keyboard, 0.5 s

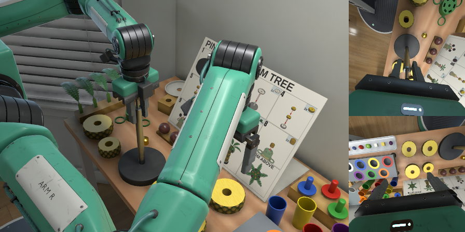R 106 484 503, 0 100 0, -65 0 76, 110. L -92 528 682, -1 100 1, 70 0 71, 29. Camera 727, 0 61 79, 100 0 0

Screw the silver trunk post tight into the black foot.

L> q60
